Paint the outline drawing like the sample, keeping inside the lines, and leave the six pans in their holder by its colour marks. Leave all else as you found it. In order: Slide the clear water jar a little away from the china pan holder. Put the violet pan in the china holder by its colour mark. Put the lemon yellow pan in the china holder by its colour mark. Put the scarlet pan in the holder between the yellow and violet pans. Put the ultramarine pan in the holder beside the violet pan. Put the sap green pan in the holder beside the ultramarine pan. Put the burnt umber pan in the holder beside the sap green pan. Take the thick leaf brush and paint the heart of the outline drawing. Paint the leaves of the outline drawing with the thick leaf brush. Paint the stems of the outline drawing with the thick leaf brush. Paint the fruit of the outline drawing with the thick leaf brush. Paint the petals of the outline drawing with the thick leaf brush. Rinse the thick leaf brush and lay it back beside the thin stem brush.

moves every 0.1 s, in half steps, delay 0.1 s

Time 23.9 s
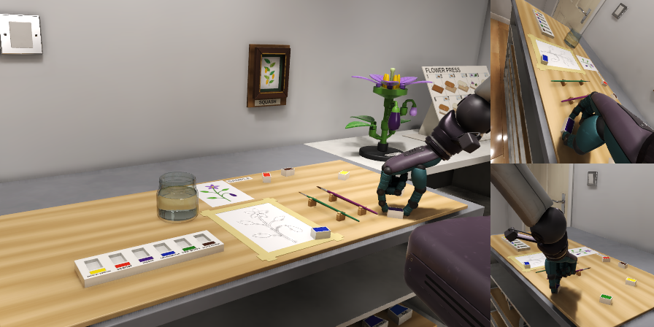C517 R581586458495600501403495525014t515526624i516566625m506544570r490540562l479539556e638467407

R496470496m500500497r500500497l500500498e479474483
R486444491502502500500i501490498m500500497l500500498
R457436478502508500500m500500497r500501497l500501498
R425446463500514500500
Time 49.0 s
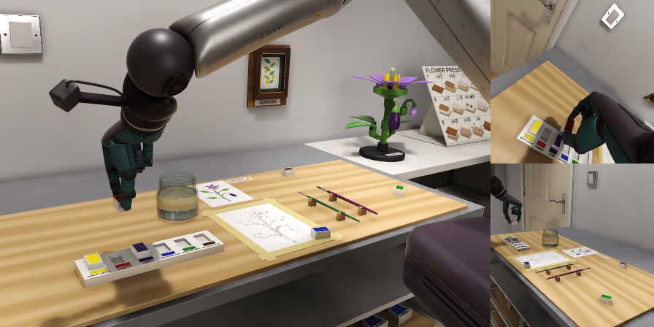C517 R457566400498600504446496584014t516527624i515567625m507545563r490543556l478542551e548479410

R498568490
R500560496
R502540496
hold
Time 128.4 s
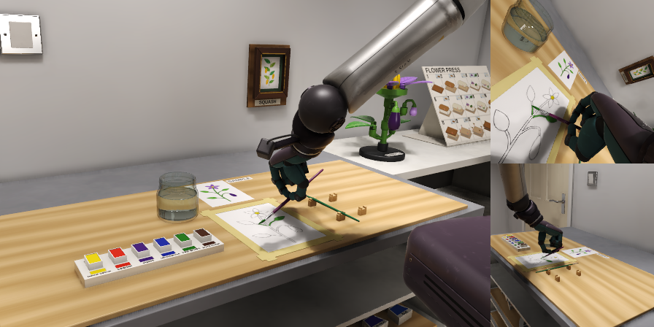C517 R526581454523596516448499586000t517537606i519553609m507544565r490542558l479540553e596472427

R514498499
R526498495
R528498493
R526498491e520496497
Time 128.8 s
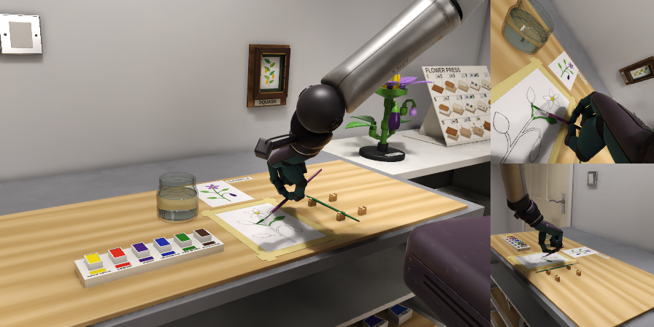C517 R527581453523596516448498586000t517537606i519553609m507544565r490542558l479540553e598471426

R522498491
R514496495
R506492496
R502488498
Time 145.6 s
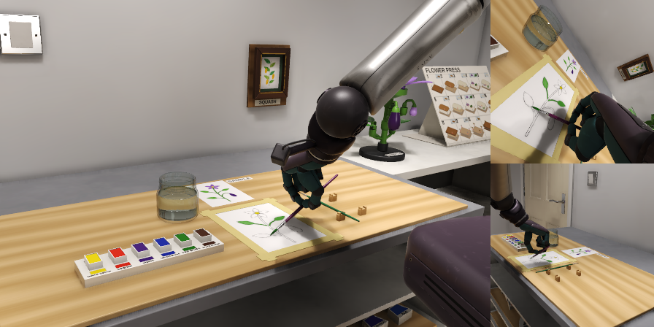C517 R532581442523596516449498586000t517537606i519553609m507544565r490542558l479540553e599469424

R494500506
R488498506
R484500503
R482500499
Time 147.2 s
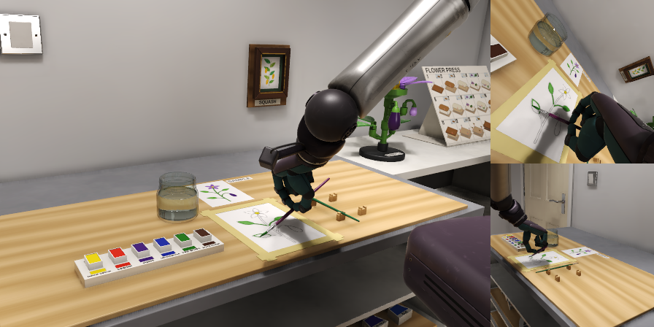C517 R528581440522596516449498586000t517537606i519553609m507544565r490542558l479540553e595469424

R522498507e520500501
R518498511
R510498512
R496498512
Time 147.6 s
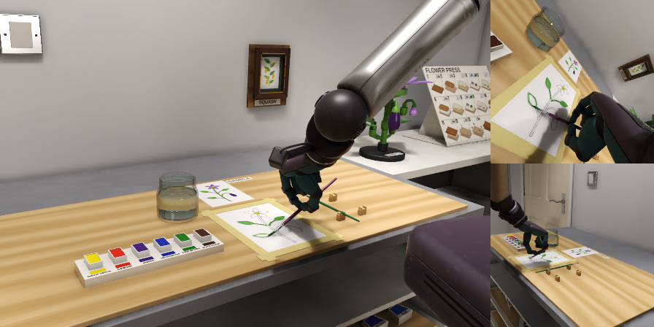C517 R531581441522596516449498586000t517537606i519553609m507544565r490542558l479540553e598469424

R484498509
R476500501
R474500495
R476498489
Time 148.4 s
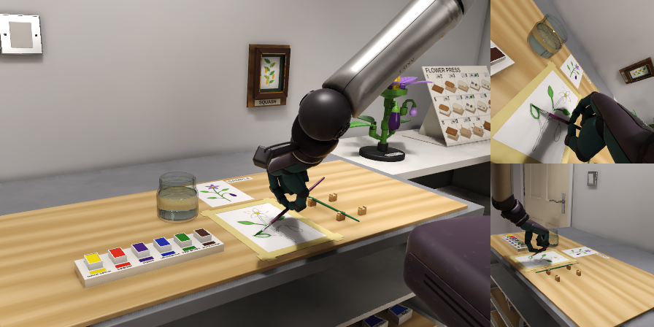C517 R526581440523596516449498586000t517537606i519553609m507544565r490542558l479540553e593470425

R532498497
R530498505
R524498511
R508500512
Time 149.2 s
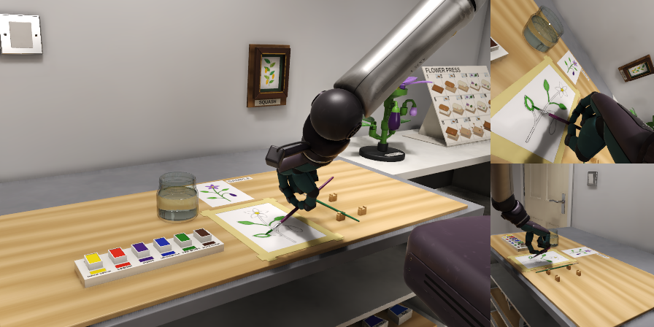C517 R529581442523596516449498586000t517537606i519553609m507544565r490542558l479540553e596470425

R481498487
R496498488
R512498490
R524498495
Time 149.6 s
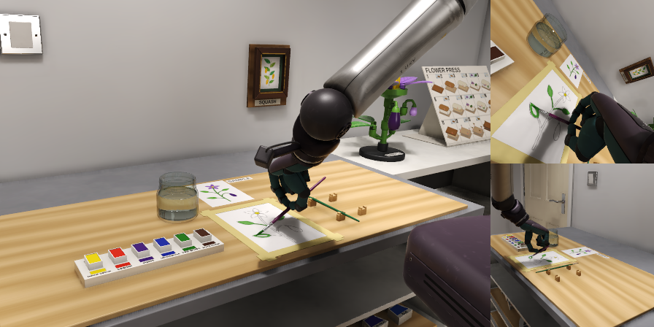C517 R526581441523596516449498586000t517537606i519553609m507544565r490542558l479540553e594470425

R526498499
R524498505
R518500509
R504500508
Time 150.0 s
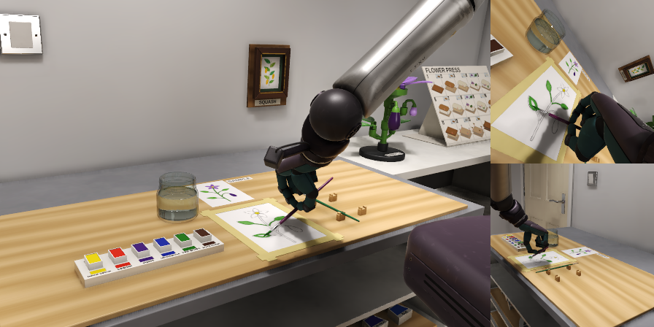C517 R530581441522596516449498586000t517537606i519553609m507544565r490542558l479540553e597469424

R488500504
R476498497
R476498491
R492498490
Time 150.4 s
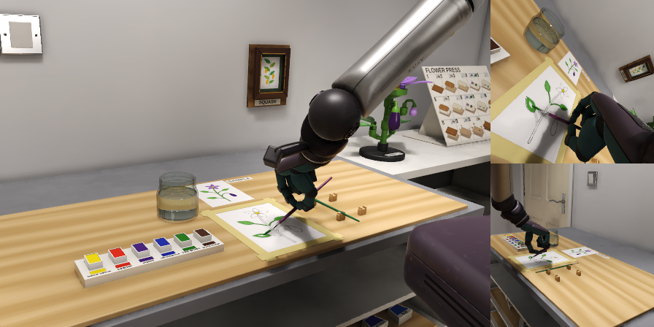C517 R528581442523596516449498586000t517537606i519553609m507544565r490542558l479540553e595470425

R512498492
R526498499
R526498505e522498497
R510498504
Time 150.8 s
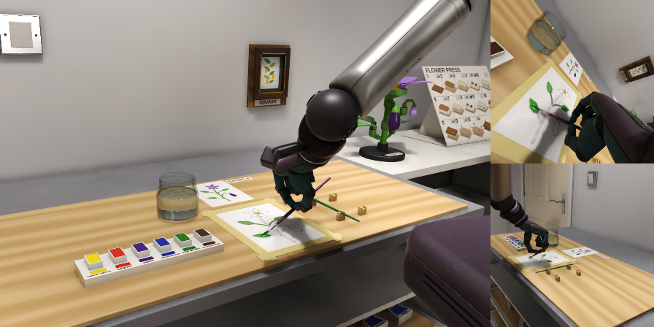C517 R529581441522596516449498586000t517537606i519553609m507544565r490542558l479540553e596469424

R492500500
R486498495
R492498492
R504498498
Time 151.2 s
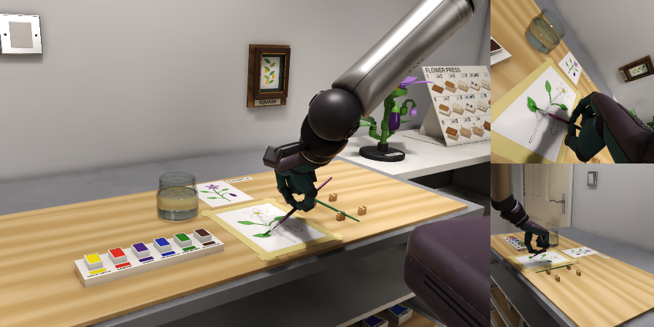C517 R528581441523596516449498586000t517537606i519553609m507544565r490542558l479540553e595470424

R512498504
R504500504
R490498498
R484492493
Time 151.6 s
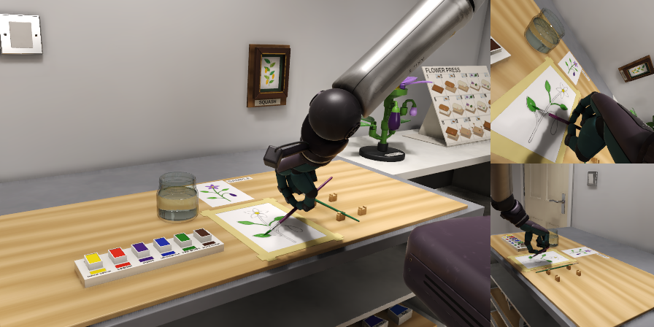C517 R529581441522596516449498586000t517537606i519553609m507544565r490542558l479540553e595470424

R494484496
R520482497
R544486500
R556494500e543484484
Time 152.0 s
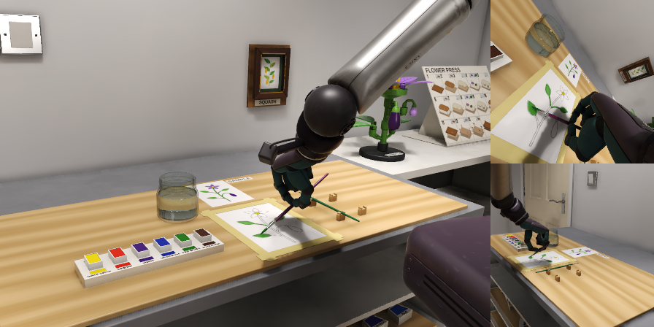C517 R529579441523596516449498586000t517537606i519553609m507544565r490542558l479540553e598467422

R554500500
R538502500
hold
hold
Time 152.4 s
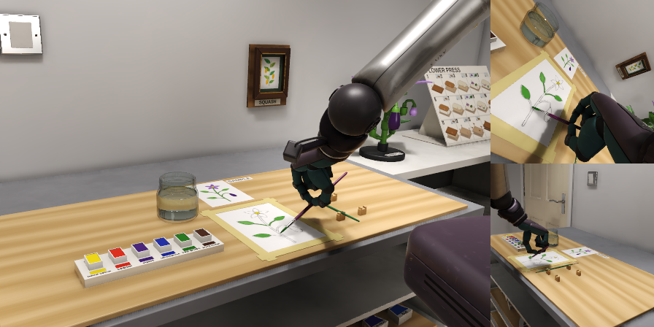C517 R537579441522596516449498586000t517537606i519553609m507544565r490542558l479540553e603466420

R502500498
hold
hold
hold
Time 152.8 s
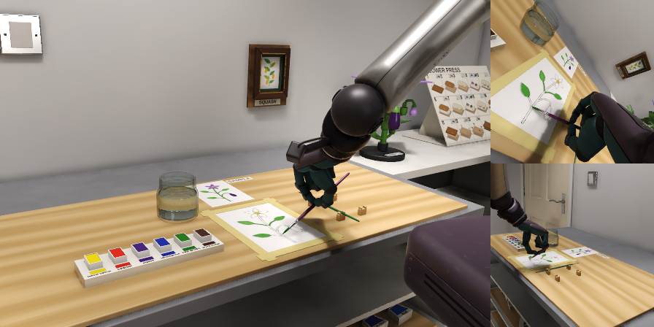C517 R537579441522596516449498586000t517537606i519553609m507544565r490542558l479540553e603465420

hold
R500500498
hold
hold
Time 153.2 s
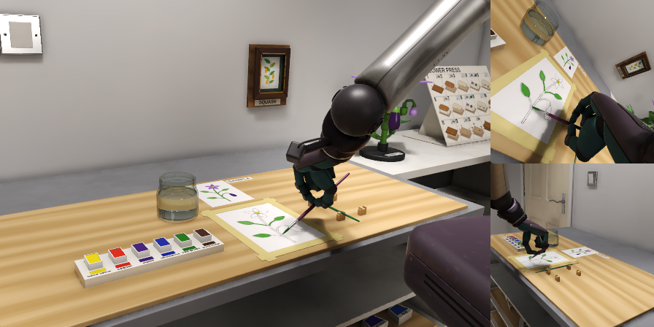C517 R537579441523596516449498586000t517537606i519553609m507544565r490542558l479540553e603465420

hold
R504502498
R504508498
R504510500
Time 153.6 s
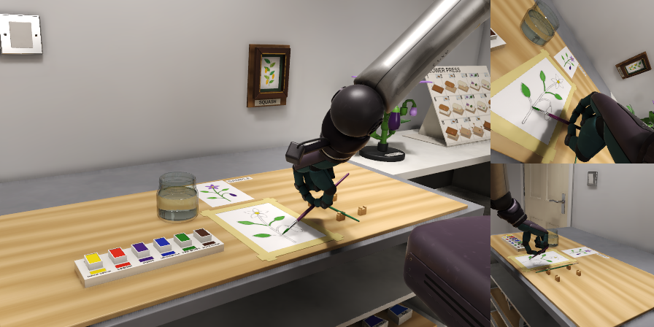C517 R537580441523596516449498586000t517537606i519553609m507544565r490542558l479540553e603466421

R502508500
R496504502
R488502504
R484500503
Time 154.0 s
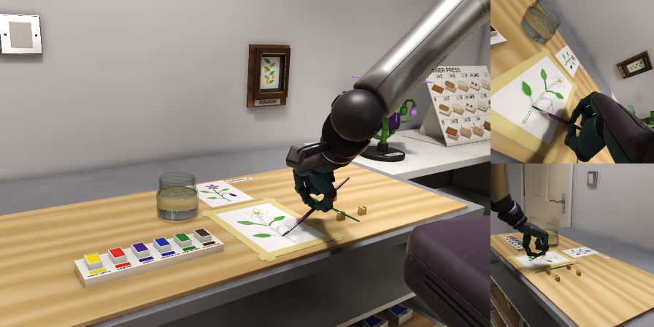C517 R537581441523596516449498586000t517537606i519553609m507544565r490542558l479540553e601467422

R482498499
R480498497
R480498495
R494500498
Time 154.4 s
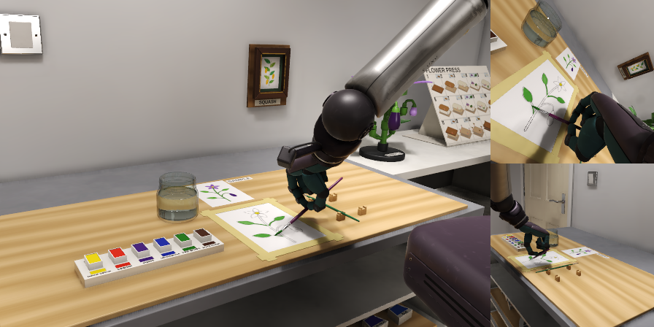C517 R533581442522596516449498586000t517537606i519553609m507544565r490542558l479540553e598468423

R512498500
R524498501
R526498499
R522498497e518498497
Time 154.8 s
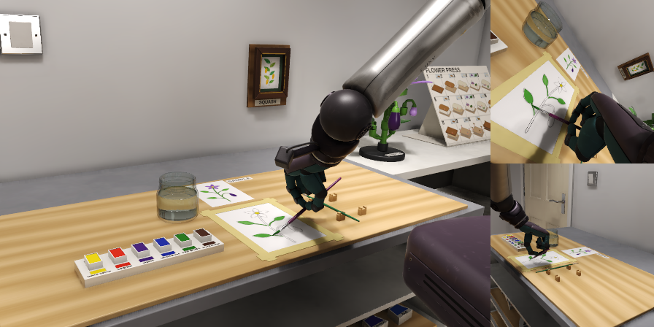C517 R535581442523596516449498586000t517537606i519553609m507544565r490542558l479540553e600467422

R518498495
R512496496
R506492496
R500490498
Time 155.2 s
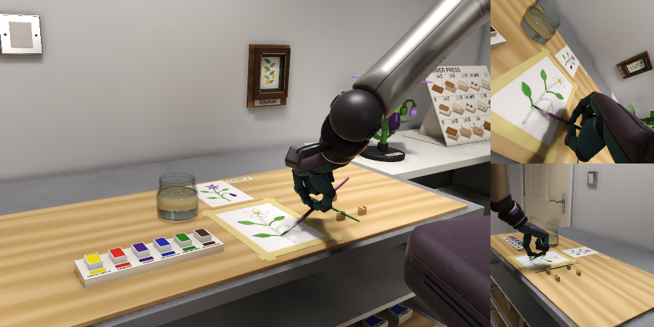C517 R537581441522596516449498586000t517537606i519553609m507544565r490542558l479540553e602467422

R498488500
R491490516
R487494531
R489502530
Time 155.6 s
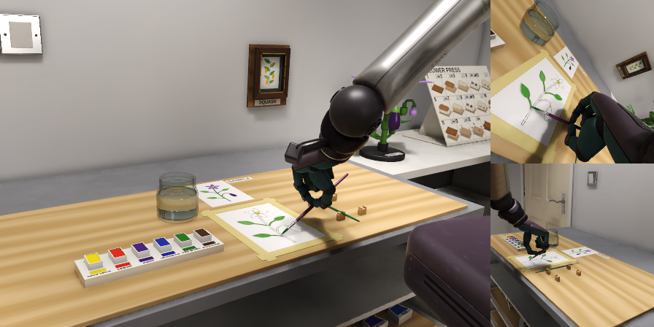C517 R536579443522596516449498586000t517537606i519553609m507544565r490542558l479540553e602466421

R495508516
R500510502
R504508500
R506504506
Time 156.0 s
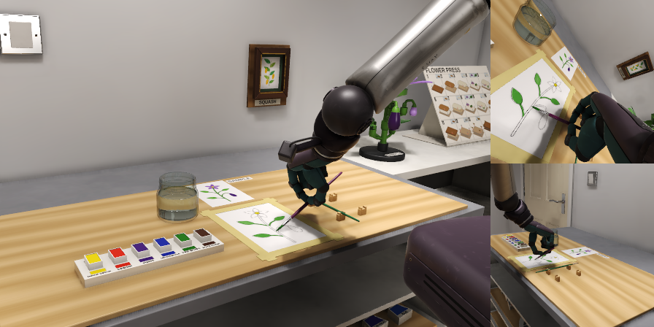C517 R535581446523596516449498586000t517537606i519553609m507544565r490542558l479540553e602468423

R506502512
R503500516
R503498518
R505498518
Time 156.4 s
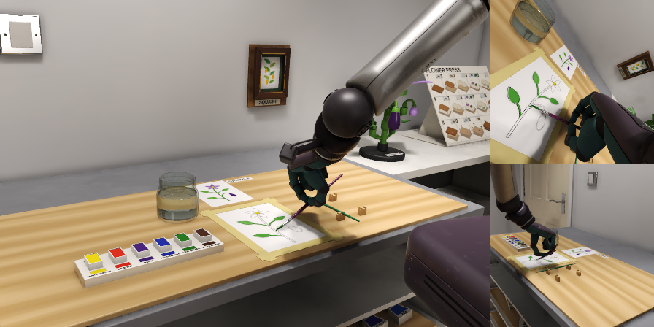C517 R535582448523596516449498586000t517537606i519553609m507544565r490542558l479540553e602468423

R509498516
R511498514
R512498512
R512498510e514504503
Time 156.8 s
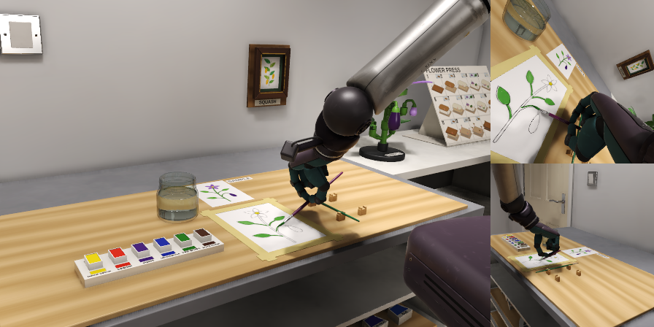C517 R537581452523596516449498586000t517537606i519553609m507544565r490542558l479540553e604468423

R512498508
R514498505
R514500499
R518500493
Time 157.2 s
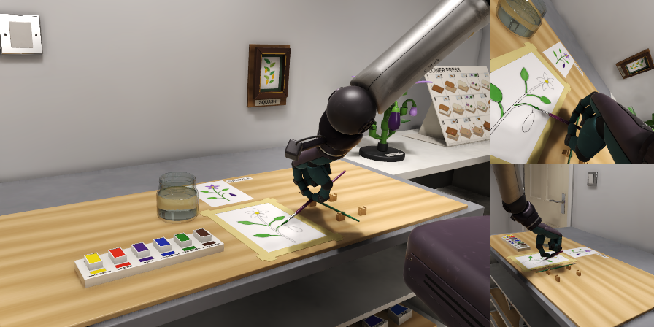C517 R539581453522596516449498586000t517537606i519553609m507544565r490542558l479540553e606469423

R518500491
R508498498
R494498504
R486498505
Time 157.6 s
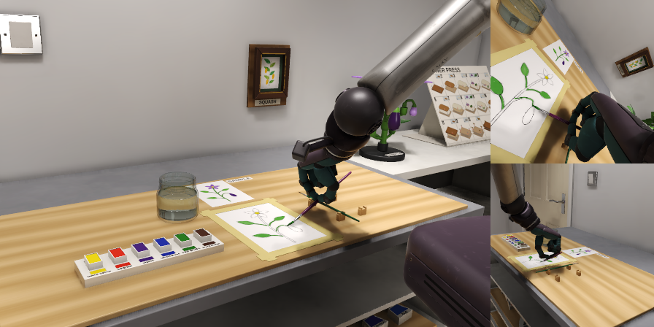C517 R541581453522596516449498586000t517537606i519553609m507544565r490542558l479540553e607468422

R486498501
R490498496
R490498490
R490498488
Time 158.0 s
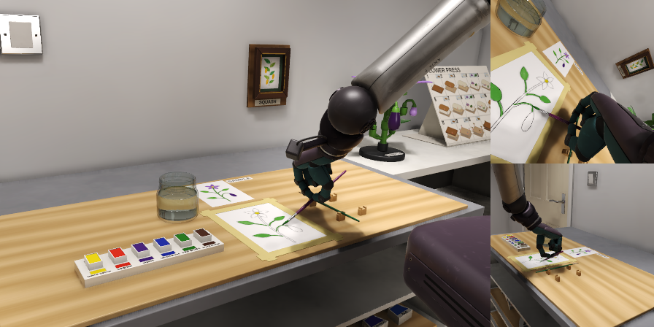C517 R538581453523596516449498586000t517537606i519553609m507544565r490542558l479540553e606468423

R493498486
R495500484
R495500480
R495498480
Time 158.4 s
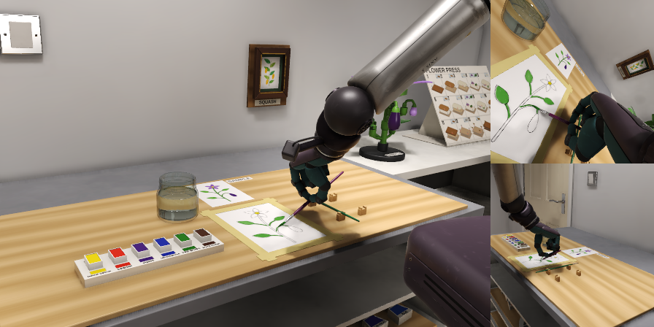C517 R536581451523596516449498586000t517537606i519553609m507544565r490542558l479540553e604469423

R499498480
R501498480
R503498480
R501496484
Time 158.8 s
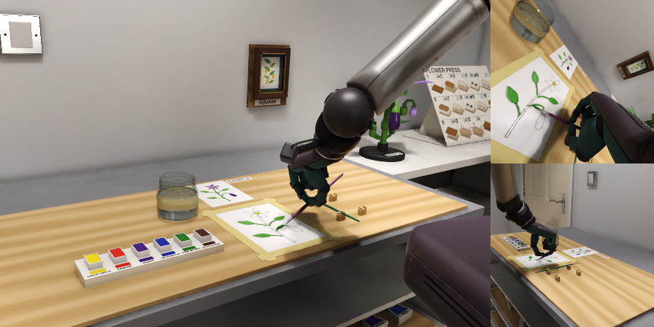C517 R536581447522596516449498586000t517537606i519553609m507544565r490542558l479540553e602468423

R498492492
R498488496
R500486496e506496494
R515488479e512490488
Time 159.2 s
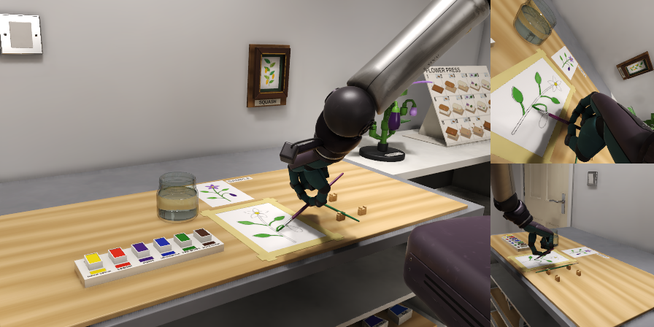C517 R535580446522596516449498586000t517537606i519553609m507544565r490542558l479540553e602467422

R530490457
R538496446
R538500446
R526502463
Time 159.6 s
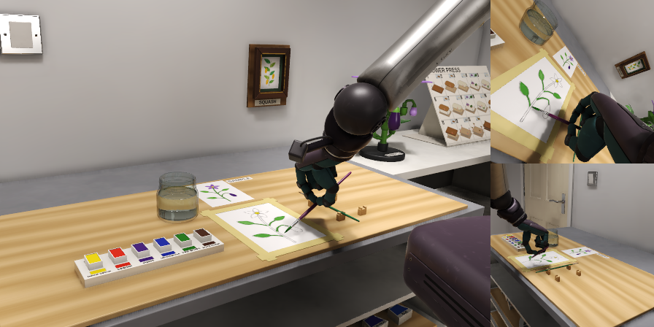C517 R540579439522596516449498586000t517537606i519553609m507544565r490542558l479540553e604464418

R513502483
hold
hold
hold
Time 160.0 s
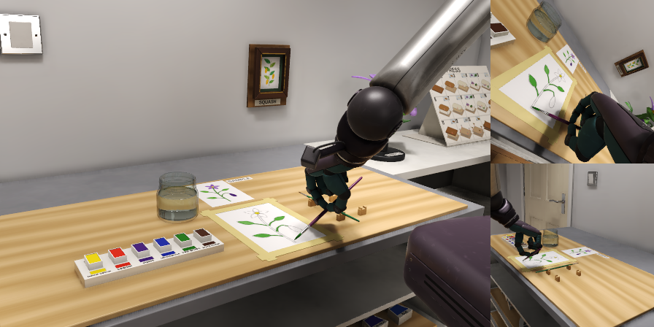C517 R542579435522596516449498586000t517537606i519553609m507544565r490542558l479540553e604463417

R502502498
R504508498
R504510498
R504510500
